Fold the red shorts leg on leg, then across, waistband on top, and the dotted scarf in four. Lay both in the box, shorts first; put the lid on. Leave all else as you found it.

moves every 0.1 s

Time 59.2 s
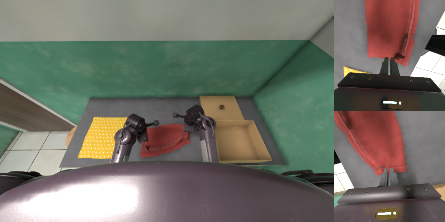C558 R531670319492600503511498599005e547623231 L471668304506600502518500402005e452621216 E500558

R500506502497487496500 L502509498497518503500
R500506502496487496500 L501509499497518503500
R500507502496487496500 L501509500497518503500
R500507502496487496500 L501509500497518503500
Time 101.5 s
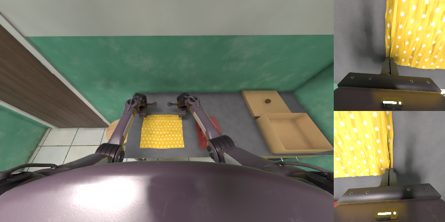C558 R529691354500600501499499600002e557613273 L461691353501600500500500400002e446617267 E500558

R501488490 L500488490
R501488490 L500488490
R500488490501500500500 L500488490501500500500
R500488489 L500488489
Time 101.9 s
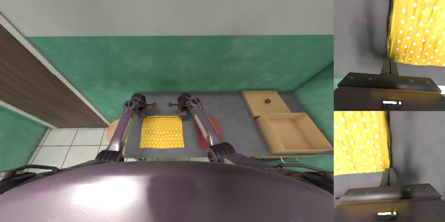C558 R529687351500600502500498600002e557617267 L461687350501600502500502400002e446619261 E500558

R501487487501500500500 L500487487501500501500
R500486487501500500500 L501486487
R500486486501500500500 L500486486501500500500
R500487486502500500500 L500487486502500500500
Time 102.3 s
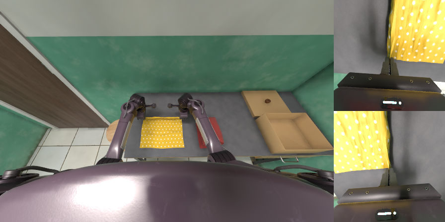C558 R529681345500600504500496600002e557620260 L461681345500600504500504400002e447622254 E500558

R500487486502500500500 L500487486502500500500
R500487486505500500500 L500487485505500500500
R500488485508500500500 L500488485508500500500
R501489484509500500500 L500489484509500500500
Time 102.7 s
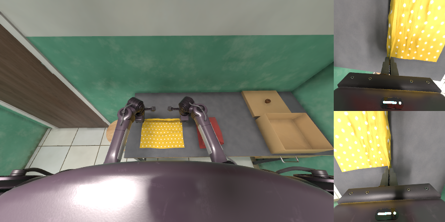C558 R529675339500599513500487599002e559622251 L461675338500599513500513401002e446624244 E500558

R501490484510500500500 L500490484510500500500
R500491485511500500500 L500492484511500500500
R500493485511500500500 L499493484511500500500
R500497485511500500500 L500497484511500500500
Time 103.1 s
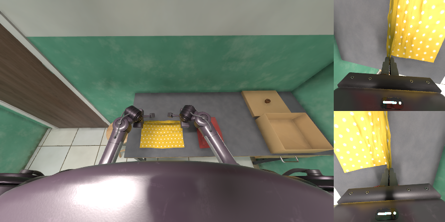C558 R529671332500596529500471596002e572623242 L461671332500596529500529404002e437623231 E500558

R500501484511500500500 L500501485511500500500e464491477
R499504485511500501500 L500504485511500500500
R499505485511500501500 L501505485511500500500
R499506485510499500500 L501506484510500500500
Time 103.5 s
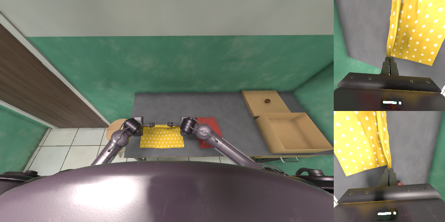C558 R528673327500590543500457590002e595615243 L461673326499590543500543410002e418618224 E500558

R499508484510499500500 L500507485510500499500
R499509484510500500500 L500509485510500499500
R500509484509500500500 L500509485510500500500
R501510485509500500500 L500509486510500501500
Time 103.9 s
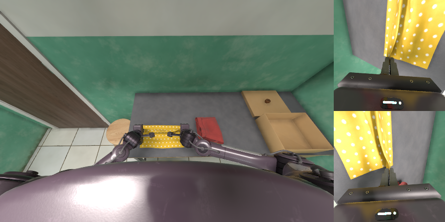C558 R528677320500582557499443582002e607604255 L461677319500582557500557418002e404610223 E500558

R501510485509500500500 L500509487509500501500
R501510486509500500500e492502512 L500509487509500500500
R500510487508500500500e489507507 L499509487508500500500
R500509488508500500500e488508506 L500508488508500500500
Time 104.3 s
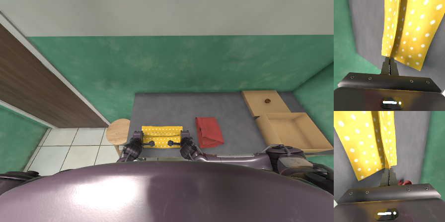C558 R529681314499574567499433574002e604603261 L461681314500574567500567426002e401608222 E500558

R500508489508501500500e487508503 L500509489507500500500
R500508490507501500500e487509500 L500509491507499500500
R500508491506500500500 L500508491506499500500
R500507492506500500500 L501507491506500500500
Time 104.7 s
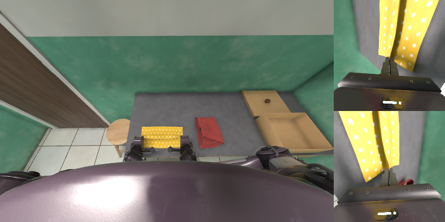C558 R529685311500567574500426567002e599607261 L461685310500567574501574433002e403608219 E500558

R500506492505500500500 L501506493505500500500
R500504495 L500503495
R500501498 L500500498501500500500
hold
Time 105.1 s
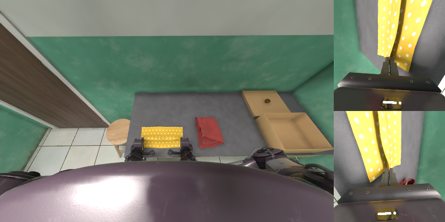C558 R529687309500564576499424564002e597609260 L461686308500564577501577436002e405609218 E500558

hold
L500500499
hold
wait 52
R500501497 L500501497
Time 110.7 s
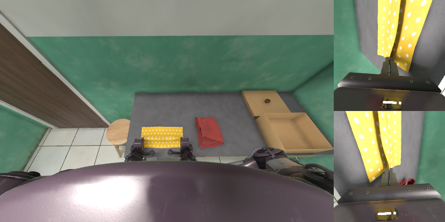C558 R529687309500565576500424565002e597609260 L461687308500564577501577436002e405609218 E500558

R500502495 L500502495
R500502495 L500502495
R500501496501500500524 L500501496500500500524
R500499497 L501499497
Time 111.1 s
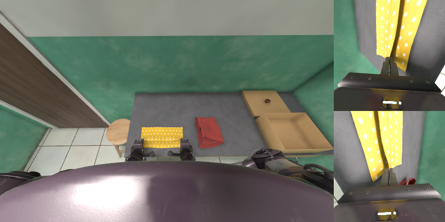C558 R529688308500564577500423564002e596610260 L461688307500564577501577436002e405609217 E500558

R500498497500500500500 L501498498
R501498498 L500497498
R501497498 L500497498
R500496496497500500500 L500497496497500500500
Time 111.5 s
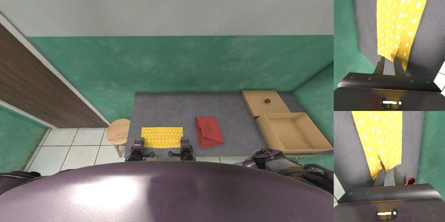C558 R529687307500565576500424565026e597609259 L461687306500565576501576435026e404609217 E500558

R500496494493500500500 L499496494493500500500
R500495491491500500500 L499494492491500500500
R501494489491500500500 L500493489491500500500
R501492487492500500500 L500492486492500500500
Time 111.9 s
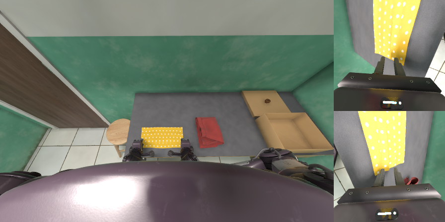C558 R529684303500574567500433574026e601607259 L461684302500574567501567426026e401606217 E500558

R501490485492500500500 L499491485492500500500
R501489483492500500500e510492500 L498490483492500500500
R501490483492500500500e509493500 L498490483492500500500
R500494490495500500500 L499494489
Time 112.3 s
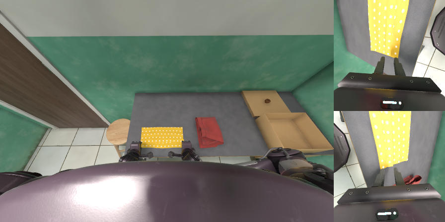C558 R529680296500582558500442582026e605603259 L460680295500582558501558418026e397602215 E500558

hold
R500499499
hold
R499500500499500500506 L501499501499500500506
R495501507495500500500e505500487 L504500507495500500500
